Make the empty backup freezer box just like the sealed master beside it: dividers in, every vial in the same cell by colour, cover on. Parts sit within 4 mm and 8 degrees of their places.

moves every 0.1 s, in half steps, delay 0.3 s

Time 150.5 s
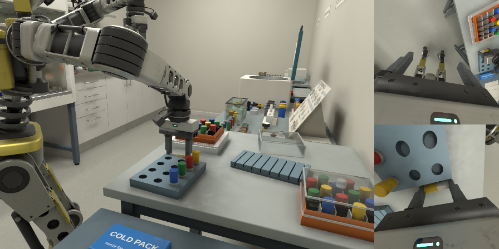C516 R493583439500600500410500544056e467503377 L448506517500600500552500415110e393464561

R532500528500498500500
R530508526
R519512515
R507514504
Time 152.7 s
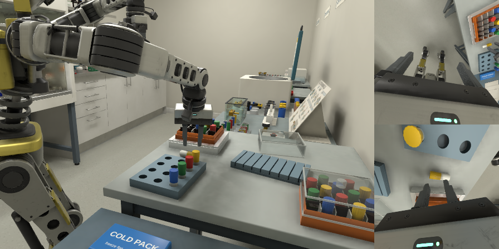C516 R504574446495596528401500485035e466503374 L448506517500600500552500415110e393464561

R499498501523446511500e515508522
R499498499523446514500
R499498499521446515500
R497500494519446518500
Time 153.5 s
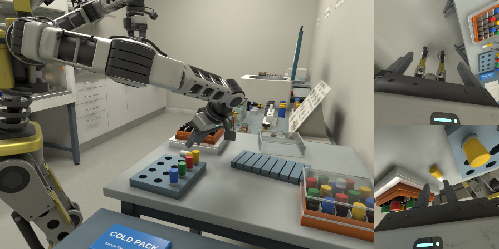C516 R503573445451579537440500420035e472509387 L448506517500600500552500415110e393464561

R503516494501490504500
R504514496
hold
hold
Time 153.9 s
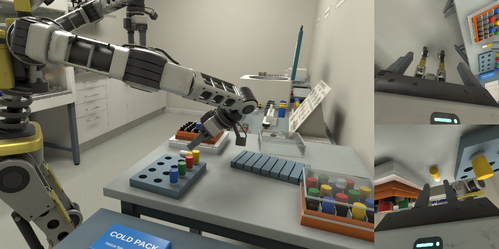C516 R503575444438572530457500410035e476513398 L448506517500600500552500415110e393464561

hold
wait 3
R500514500500498500500
R499530499
R497534500
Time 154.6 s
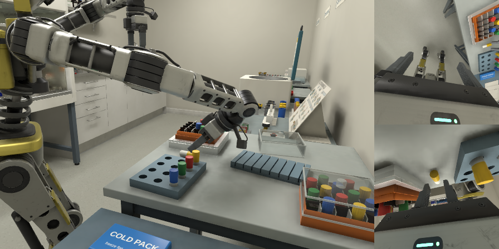C516 R504576444438572530457500410035e476514399 L448506517500600500552500415110e393464561

R500528500
R501516501
hold
R500502500
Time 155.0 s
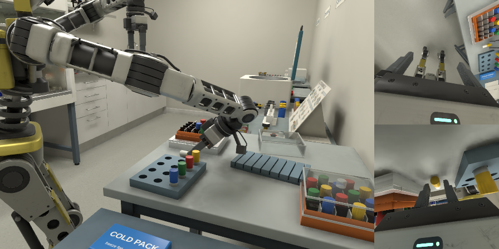C516 R503581444437572529457500410035e476517402 L448506517500600500552500415110e393464561

R500500500500500500482
hold
R500500500
hold
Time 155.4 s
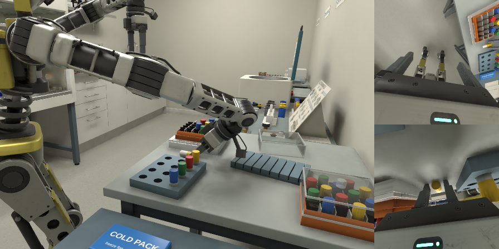C516 R504583444437572529457500410023e476517402 L448506517500600500552500415110e393464561

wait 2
R500474500
R500444500
R499422501
R497414506499500499500e501456470
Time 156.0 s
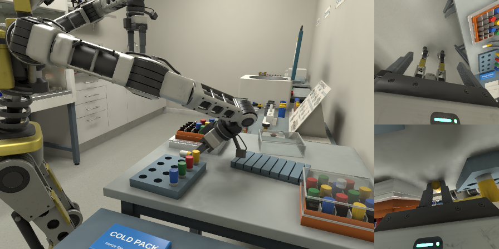C516 R504582444437572529457500410020e476516401 L448506517500600500552500415110e393464561

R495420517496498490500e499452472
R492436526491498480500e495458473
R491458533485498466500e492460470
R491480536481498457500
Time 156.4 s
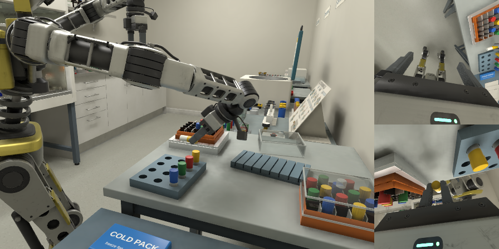C516 R503565445439574529457500410020e476507394 L448506517500600500552500415110e393465561

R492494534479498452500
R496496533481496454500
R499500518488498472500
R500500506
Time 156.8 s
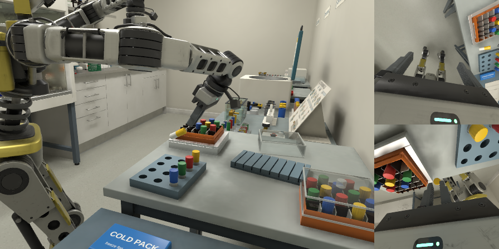C516 R501557454466593515459500409017e474499390 L448506517500600500552500415110e392465560

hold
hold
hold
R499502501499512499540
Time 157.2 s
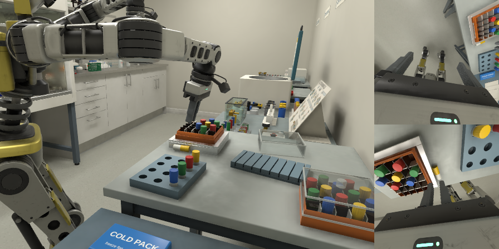C516 R501557456478597510460500408017e474498390 L448506517500600500552500415110e393465560

R494504503499526496540
R493504504497542494540
R493504504496554493528
R494506503493558493500
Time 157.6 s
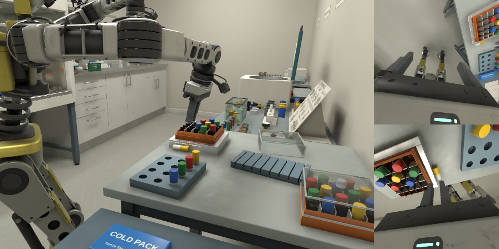C516 R501558456480597511451500413046e474498389 L448506517500600500552500415110e393465561

R494508503493560493500
R494508503491562495500
R494506500491562495500
R494506500491560497500e501492504
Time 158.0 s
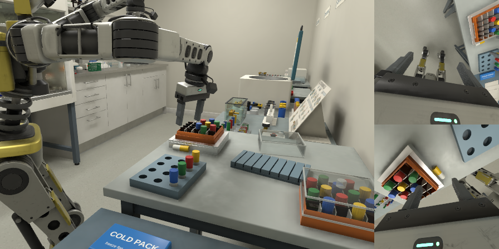C516 R499559457491599513419500441074e472498386 L448506517500600500552500415110e393465561

R494508500491560497500
R494510500490562499500
R494510500490562499500
R493512499490560502500
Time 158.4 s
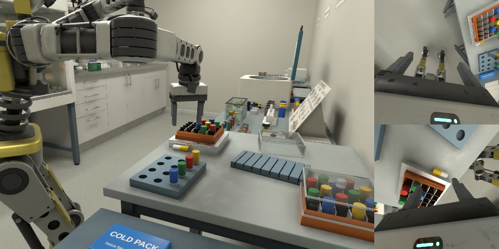C516 R498560457498600509402500478074e473496386 L448506517500600500552500415110e393465561

R492518500492556503500
R487542502494536500500
R485564505497512500500e504512513
R487554504e504512510
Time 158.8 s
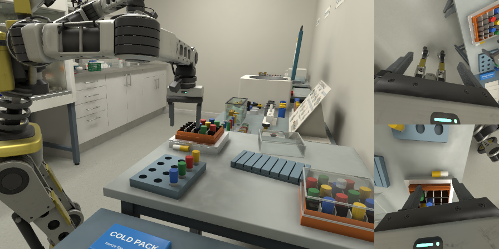C516 R496563457500600501404500529074e474497389 L448506517500600500552500415110e393465561

R496532501
R500514500
R500504500
hold
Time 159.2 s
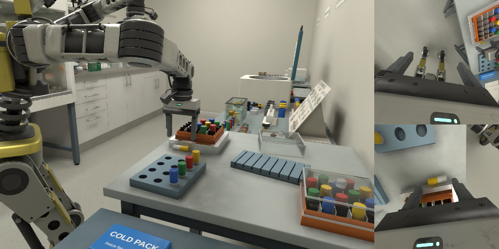C516 R494574458500600500406500534074e475500391 L448506517500600500552500415110e392465560

R500500500
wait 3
R500520500
R499538501
R499540501
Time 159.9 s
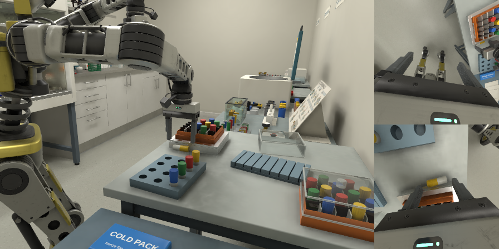C516 R494575458500600500406500534074e475500391 L448506517500600500552500415110e393465561

R500534500
R500520497
R499508499
hold
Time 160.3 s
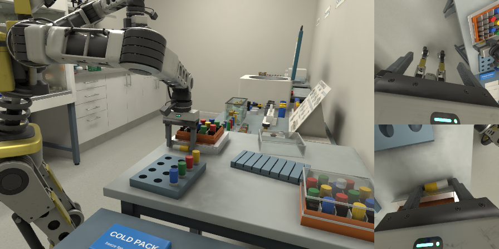C516 R494584458500600500406500534074e475504393 L448506517500600500552500415110e393465561

hold
R501500501500500500477
hold
R500500500
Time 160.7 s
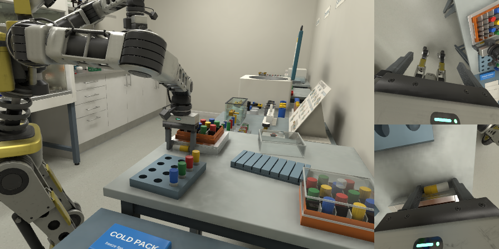C516 R494584458500600500406500534074e475504393 L448506517500600500552500415110e393465561

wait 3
R503492494
R508486486500502500500
R516486469500510500500
R523492456500518500500
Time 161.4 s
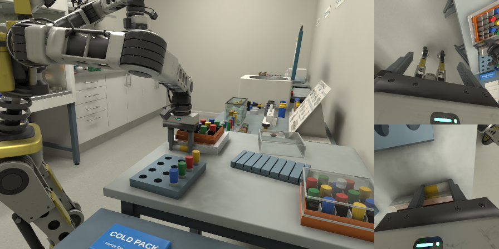C516 R494584458500600500406500534056e475504392 L448506517500600500552500415110e392465561

R527500451
R525506454500504500500
R515510473
R504512493
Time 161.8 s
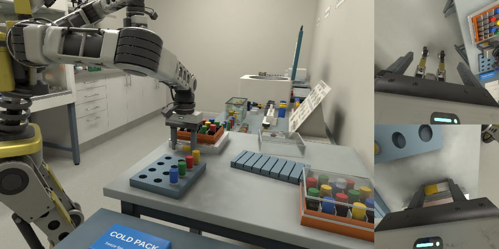C516 R498582450500600500409500542056e473503386 L448506517500600500552500415110e393465561

R500510500
R500504500500500500513
hold
hold
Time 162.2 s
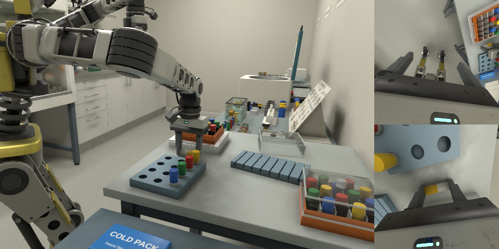C516 R500584445500600500410500543056e472504384 L448506517500600500552500415110e392465561

hold
hold
hold
hold
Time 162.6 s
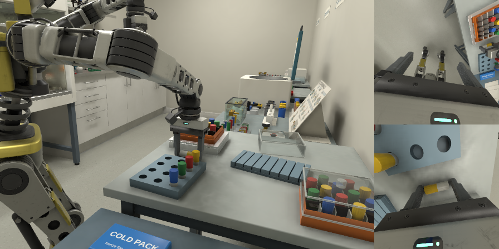C516 R500584445500600500410500543069e472504384 L448506517500600500552500415110e392465561

R500474500
R503448500501496499500
R507452501508482497500e491482480
R510470501515464495466e485486472
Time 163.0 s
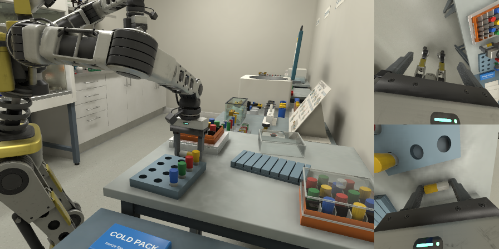C516 R500582445500600500410500543069e471503384 L448506517500600500552500415110e392465561

R513484501523452494500
R509494503525448497500
R506500503525446500500
R504498504525446500500
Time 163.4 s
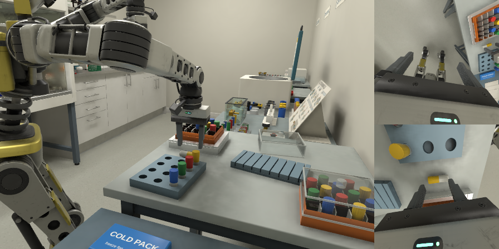C516 R503574445502599511402500520035e468501378 L448506517500600500552500415110e393465561

R503498503526446502500
R503498503527444507500
R501500501524444509500
R499500501523446511500
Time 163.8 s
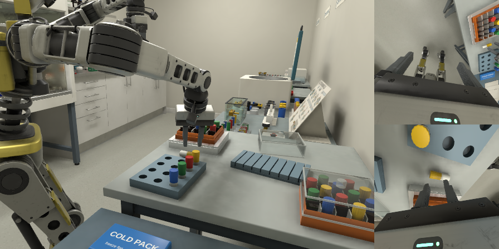C516 R504574446491594532404500474035e465503374 L448506517500600500552500415110e393465561

R497498500523446514500
R499498496521444515500
R499498496520444517500
R499500496516446518500
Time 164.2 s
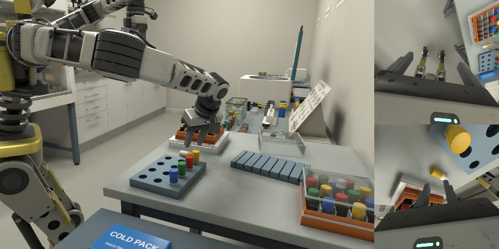C516 R503573446467586540423499437035e468506378 L448506517500600500552500415110e393465561

R497502494513452518500
R500502494510460515500
R503510494504476510500
R504516496501490504500
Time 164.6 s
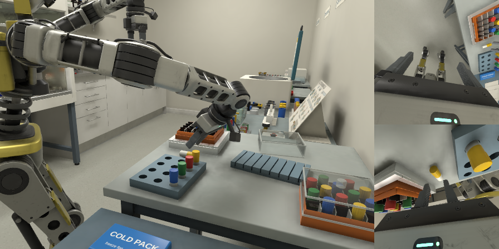C516 R503573445444576533449500414035e474511392 L448506517500600500552500415110e392465561

R503514497500496500500
R501506499
hold
hold
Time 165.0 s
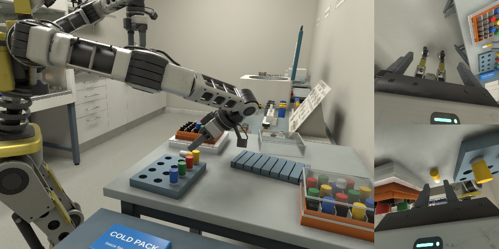C516 R504576444437572528460500409035e476514399 L448506517500600500552500415110e393465561

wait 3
R500514500
R500530500500502500500
R500534500
R500526500
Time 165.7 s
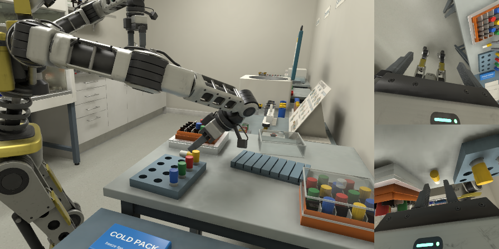C516 R504576444437573528460500409035e476514400 L448506517500600500552500415110e393465561

R500516500
hold
hold
R500500500500500500479
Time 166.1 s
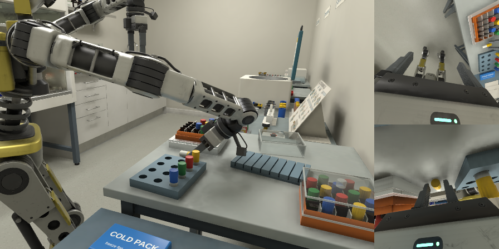C516 R504583444437572529459500409035e476517402 L448506517500600500552500415110e393465561

hold
hold
hold
hold
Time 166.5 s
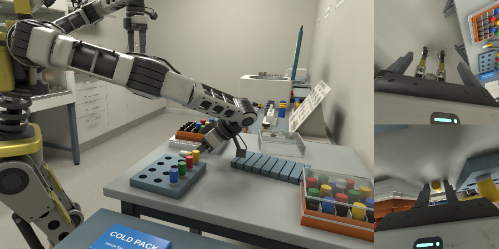C516 R504583444437572529459500409020e476517402 L448506517500600500552500415110e393465561

R500500500500500500493
R500500500500500500504
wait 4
R500476500e504480493
R500450500
R500434500
R500428500
R499426501
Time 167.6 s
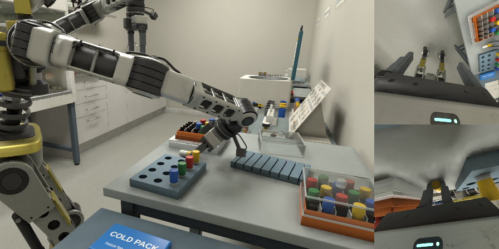C516 R504579444437573529459500409020e476513400 L448506517500600500552500415110e393465561

R497430509499500499500
R493446521493498485500
R489468534487498471500
R489486537482498461500
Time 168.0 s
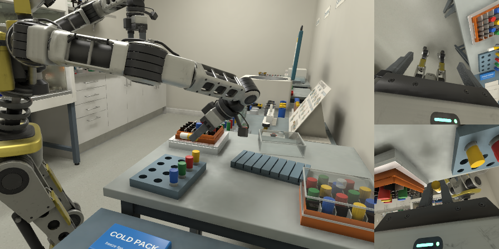C516 R503563444438573528459500409020e476507395 L448506517500600500552500415110e393465561

R492496537481498454500
R495500534481498451500
R496498533481498451500e500470503
R498498531482498452500
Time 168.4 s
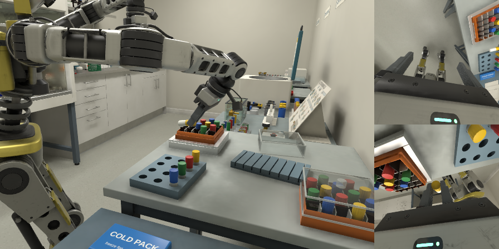C516 R501557453461591516460500408020e475500390 L448506517500600500552500415110e393465561

R498496528482498452500
R498496528481498451500
R498494528481498451500
R498492531481498451500
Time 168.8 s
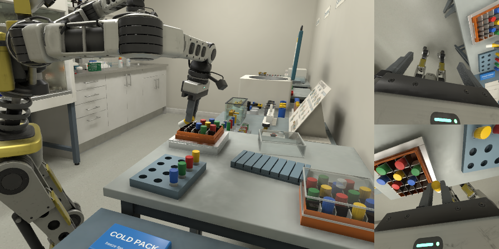C516 R501557459493600503462500408020e475494392 L448506517500600500552500415110e393465561

R498492531481498451500
R496490533481498451500
R494488535482498452500
R492488537484498454500
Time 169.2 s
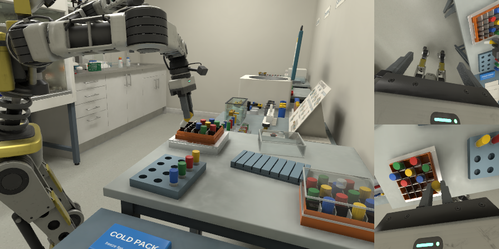C516 R500555466535593487464500407020e478490403 L448506517500600500552500415110e393465561

R491492538485498458500
R492504528491498475500
R493514519496500490500
R497512509
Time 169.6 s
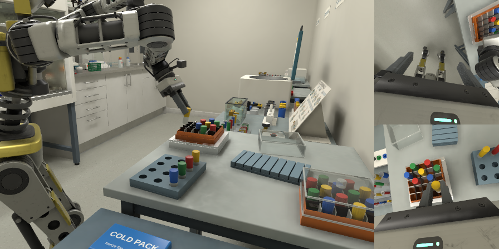C516 R499553473562575477465500406020e479489421 L448506517500600500552500415110e393465561

hold
hold
hold
hold
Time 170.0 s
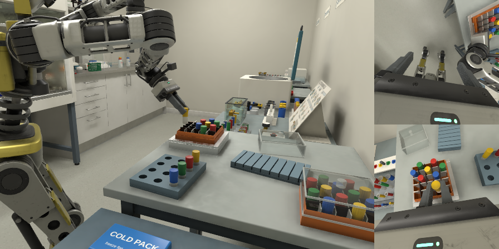C516 R498555477568569475465500406020e479490426 L448506517500600500552500415110e393465561

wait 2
R500512500
R500524500
R499532499
R499534499
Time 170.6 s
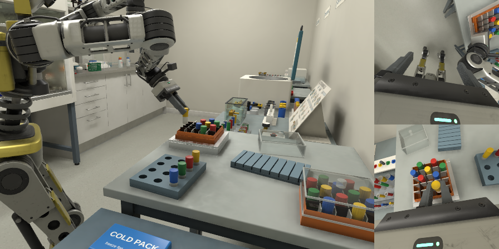C516 R498556477568569475465500406020e479491426 L448506517500600500552500415110e393465561

R500532500
R500528500
R500520500
R500514500
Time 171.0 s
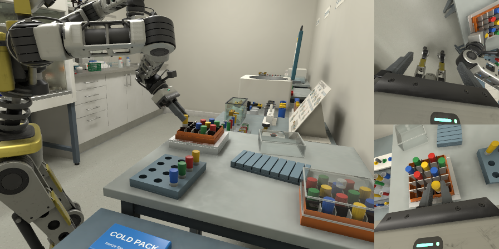C516 R498564477568569475465500406020e479495428 L448506517500600500552500415110e393465561

R500508500
R500504500500500500511
hold
hold
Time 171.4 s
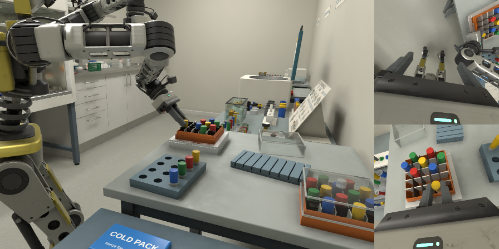C516 R498566477568569475465500406020e479496428 L448506517500600500552500415110e393465561

R500502500
hold
hold
hold
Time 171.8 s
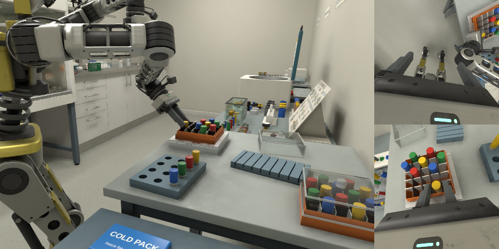C516 R498566477568569475465500406031e479496429 L448506517500600500552500415110e393465561

R500472500e499478499
R503450491501500501500
R508456455506500514500
R515474415510500530500
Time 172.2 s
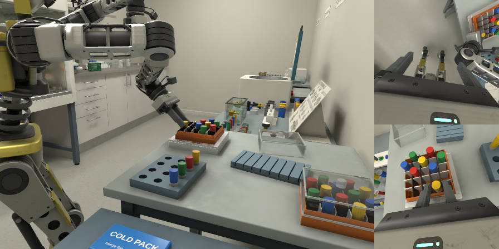C516 R498562477568569475466500406031e479495428 L448506517500600500552500415110e393465561

R516492396514500544500
R514504396517500552500
R512506401519500555500
R512506401519500555500
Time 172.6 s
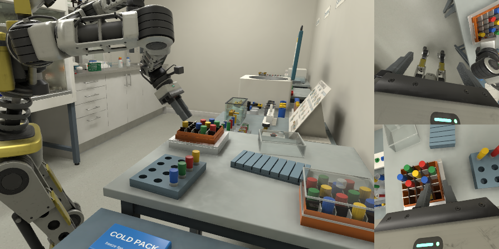C516 R500558461552583481466500406031e478489404 L448506517500600500552500415110e393465561

R512510395518500551500
R514514396516500546500
R514522408509500531500
R513528426504498513500
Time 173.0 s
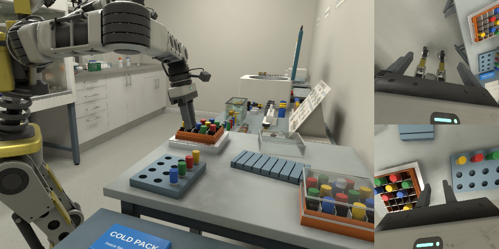C516 R503560436510599497465500406031e467494376 L448506517500600500552500415110e393465561

R509528456500498503500
R505524480
R503514494
hold
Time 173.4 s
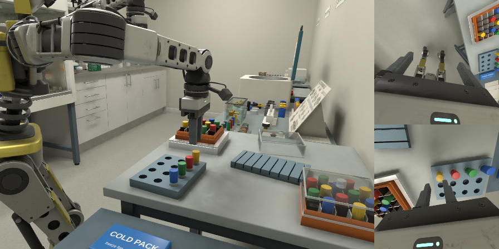C516 R505565423500600501466501406031e460498367 L448506517500600500552500415110e393465561

hold
hold
hold
R500514500
R500526500
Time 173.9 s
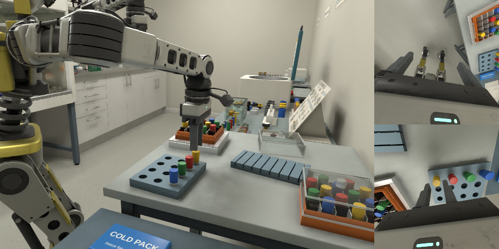C516 R505567422500600500466500406031e460498367 L448506517500600500552500415110e393465561

R500530500
R500524500
R500514500
R500506500
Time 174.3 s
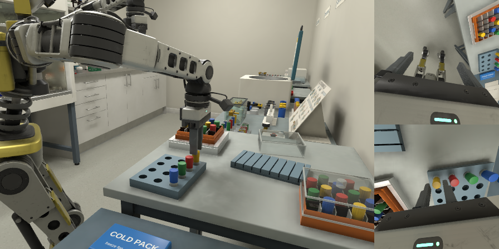C516 R505571422500600500466500406031e461499368 L448506517500600500552500415110e393465561

hold
hold
R500500500500502500482
hold
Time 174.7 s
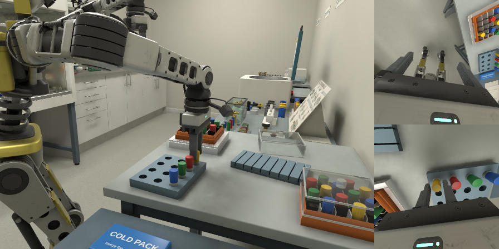C516 R505573422500600500466500406031e461499368 L448506517500600500552500415110e393465561

hold
hold
hold
R500500500500500500504
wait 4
R500472500
R501442501
R500416511e497478500
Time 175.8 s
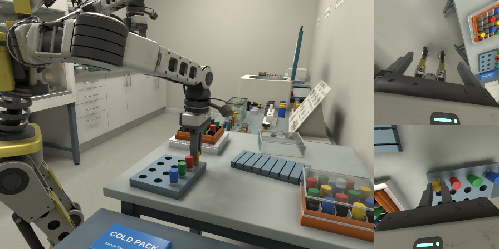C516 R505573422500600500465500406020e461499368 L448506517500600500552500415110e393465561

R501404528
R503426566
R506460603
R507484623
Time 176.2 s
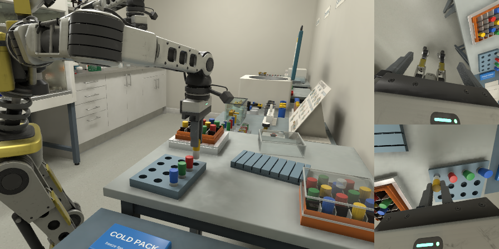C516 R506559424501600500465500406020e461495368 L448506517500600500552500415110e393465561

R505496627
R505500624e542482604
R507500626e533484610
R507500626e523490611
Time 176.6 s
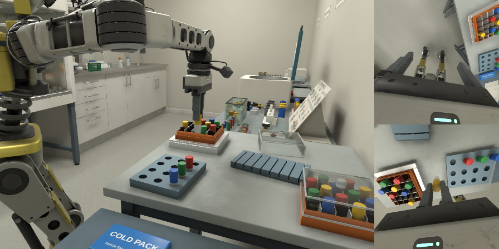C516 R507551446500600499465499406020e473490387 L448506517500600500552500415110e393465561

R505502622
R505502610
R506504592
R504504562
